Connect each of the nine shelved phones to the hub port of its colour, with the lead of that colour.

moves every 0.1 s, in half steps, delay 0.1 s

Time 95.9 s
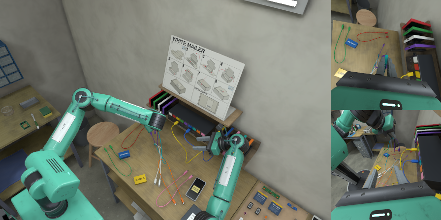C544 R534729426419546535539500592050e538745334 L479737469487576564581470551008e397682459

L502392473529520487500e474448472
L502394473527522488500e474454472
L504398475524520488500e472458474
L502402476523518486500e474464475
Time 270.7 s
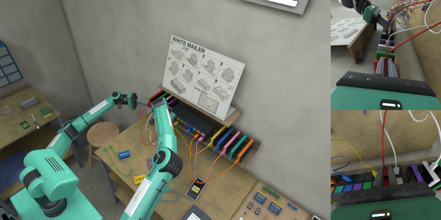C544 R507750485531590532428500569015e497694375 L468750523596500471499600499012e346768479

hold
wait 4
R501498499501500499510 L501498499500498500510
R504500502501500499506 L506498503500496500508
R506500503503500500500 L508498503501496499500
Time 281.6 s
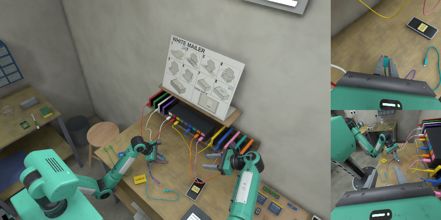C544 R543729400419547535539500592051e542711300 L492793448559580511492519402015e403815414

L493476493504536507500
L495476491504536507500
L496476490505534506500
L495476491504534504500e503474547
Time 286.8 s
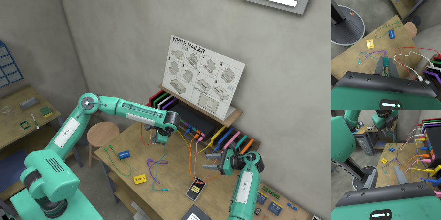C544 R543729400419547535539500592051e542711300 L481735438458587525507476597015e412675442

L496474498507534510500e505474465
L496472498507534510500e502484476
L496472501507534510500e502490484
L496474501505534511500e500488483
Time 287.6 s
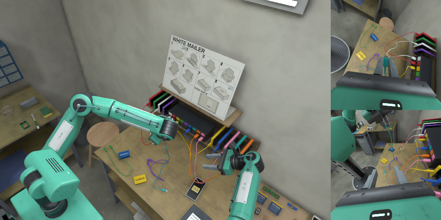C544 R543729400419547535539500592051e542711300 L481724437466577555559473576015e410663429

L499474501507534510500e490488493
L499472499507534510500e489488494
L499472499507532510500e487488495
L499474499507534510500e486488497
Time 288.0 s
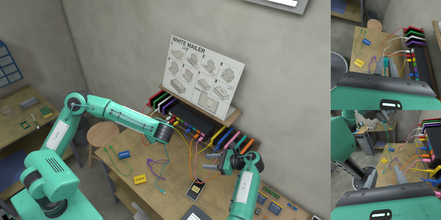C544 R543729400419547535539500592051e542711300 L481718437476571566579475556015e407659427

L500474497507534510500e484488498
L500474497507534510500e483488500
L500474497507534510500
L499472496508534512500
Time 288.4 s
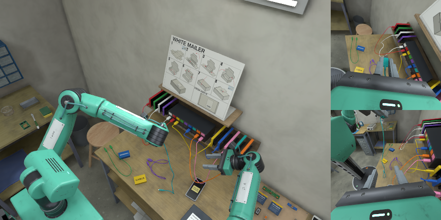C544 R543729400419547535539500592051e542711300 L482712437489566574593480531015e402655426

L500472497507534510500
L500472497507534510500
L499474496505534511500e476490506
L499476496505534511500e474490505
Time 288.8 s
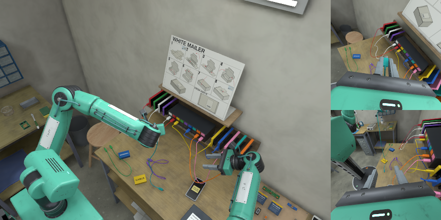C544 R543729400419547535539500592051e542711300 L483707436504562579599487505015e396653427

L500474494507534510500
L502474496507534510500e478504526
L500474494507534510500e479508531
L502474496507532510500e477504522
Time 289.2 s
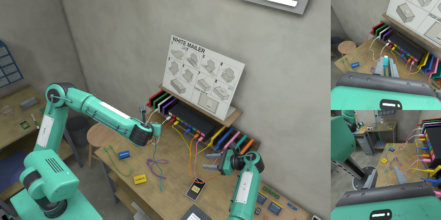C544 R543729400419547535539500592051e542711300 L484701435520559578597496478015e390651430

L500470494505528509500e477500514
L499466493504522507500e480498511
L497460497501514504500e486496505
L497456500501508501500
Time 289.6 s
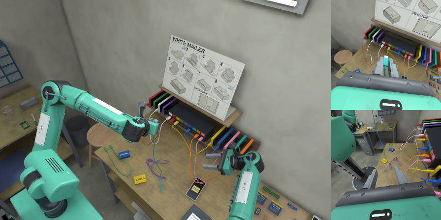C544 R543728400419547535539500592051e542711300 L484694434532557576591503459015e384651434

L496450498
L496442498
L497430500
L497418500e496488482
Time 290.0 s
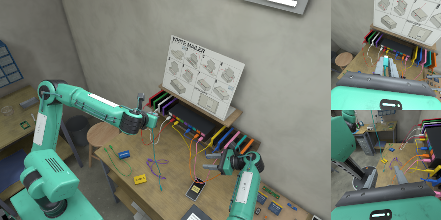C544 R543729400419547535539500592051e542711300 L485683434533557575590504457015e381649433

L496406498e497486473
R494498500 L496398498e501486472
R483500502500500497500 L496394498e508488471
R469504508499500496500 L496392498e514490468
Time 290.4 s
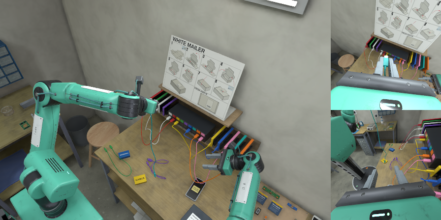C544 R542729400419547535540500592051e542711300 L485661434533558575590504457015e380646427

R446506513496500493500 L494394500e518490464
R426510518495500489500 L496392501e524490458
R412512520495500486500 L496392498e531494454
R406514523493500484500 L496394498e540498449
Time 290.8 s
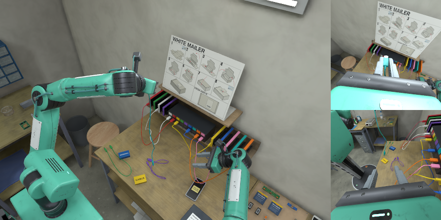C544 R529731404422554533539500592051e541709298 L485638434533558575590504457015e383643419

R412514523495500486500 L497406500e545502446
R423512520496500487500 L499420501e548506446
R446508513496500490500 L499442501
R467502506 L497464500
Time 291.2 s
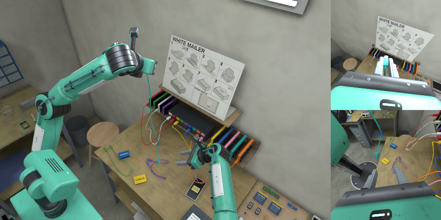C544 R511735408429563531539500592051e540704299 L485618434533558574590504457015e392643407

R482500504499500499500 L496484501
hold
L496498501
hold
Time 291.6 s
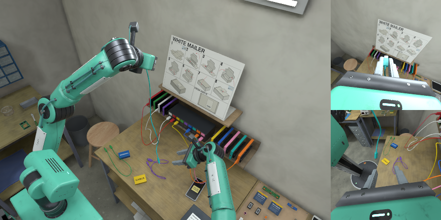C544 R509735409430564530539500592051e540703300 L485615434533557575590504457015e395644403

hold
hold
hold
L493500501
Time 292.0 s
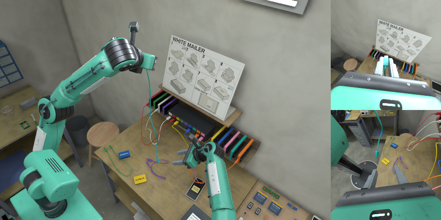C544 R509735409429564530539500592051e540703300 L485615434533557575590504457015e396644403

hold
hold
hold
L496500498
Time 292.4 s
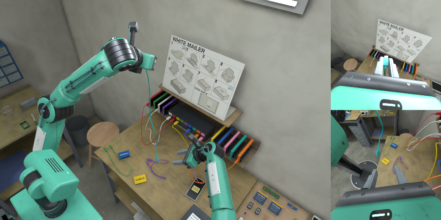C544 R509735409429564530539500592051e540703300 L484615434533557575590504457015e395644403

hold
hold
hold
hold
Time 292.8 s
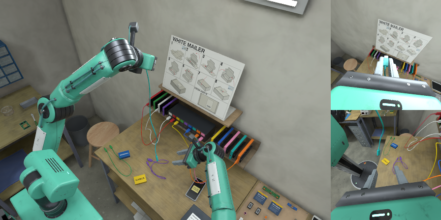C544 R509735409429564530539500592051e540703300 L484616434533557575590504457015e395644403

hold
hold
hold
hold
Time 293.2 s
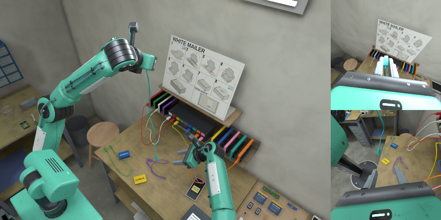C544 R509735409429564530539500592051e540703300 L484616434533557575590504457015e395644403

hold
hold
hold
hold
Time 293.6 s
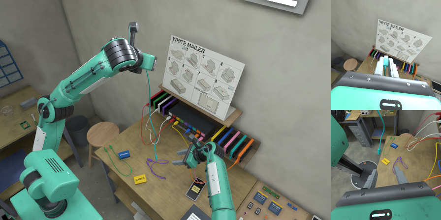C544 R509735409429564530539500592051e540703300 L484616434533557575590504457015e395644403

hold
hold
hold
hold
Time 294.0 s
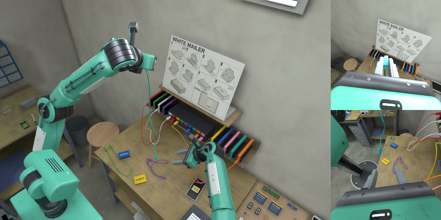C544 R509735409429564530539500592051e540703300 L484616434533557575590504457015e395644403

hold
hold
hold
hold
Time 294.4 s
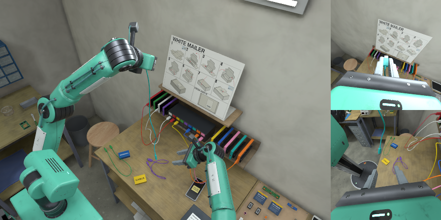C544 R509735409429564530539500592051e540703300 L484616434533557575590504457015e395644403

hold
R489498500497502497489 L492498500500496500500
R477498502492506491500 L487498498500488500500
R462498506486508485500 L482498498500478500500
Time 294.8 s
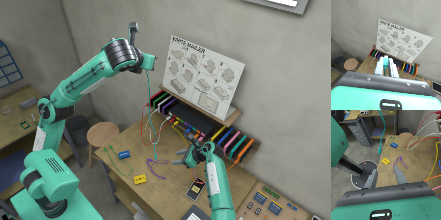C544 R508735409431566530541501591040e540703300 L484616434531558576591504459015e395644403

R450496509479512481500 L476498498500472500500
R445496508475514479500 L475500496500468500500
R442496511477514478500e468434539 L475500496501470499500
R443502510478512480500e465436541 L483500497501480499500
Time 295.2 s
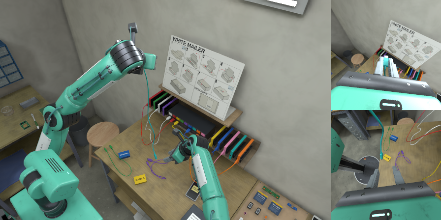C544 R497735411444579524550509586040e536693305 L480616433514558580598504480015e402646396

R445504511479510481500 L487500498500490500500
R451512516486508488500
R457518519495504494500
R469516513
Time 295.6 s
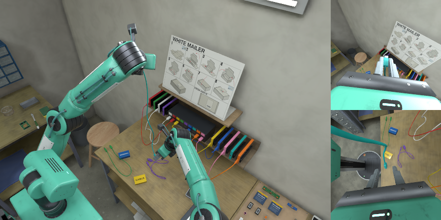C544 R486737414455588517557514581040e529681314 L478616433509557581599504487015e406648393

R480510508500500500500
R490504504
hold
hold
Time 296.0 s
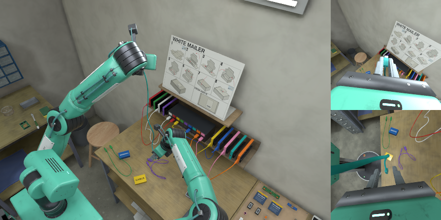C544 R483739416455588516557514581040e528681317 L479616433509557582599504487015e406648393

hold
hold
R496498501500500500460
R493498504
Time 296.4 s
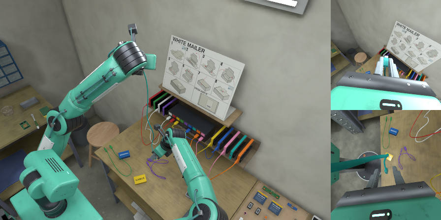C544 R483739416455588516557514581040e528681318 L479616433509557581599504486015e406648393

hold
hold
hold
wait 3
R504500499500496497500
